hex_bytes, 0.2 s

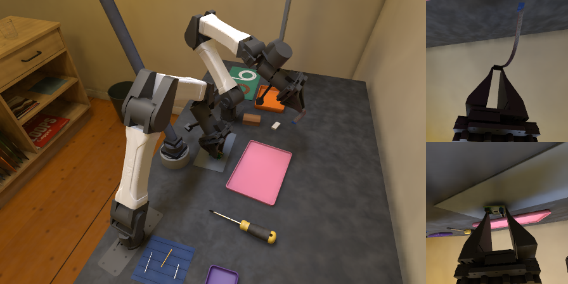R 16 688 633, 50 80 -34, 55 1 83, 33. L 294 540 703, 79 48 -39, 54 -24 81, 16. Camera 705, 0 71 71, 100 0 0

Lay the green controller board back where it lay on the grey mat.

7398847BE76780F7A1B04800800800800800800D5D
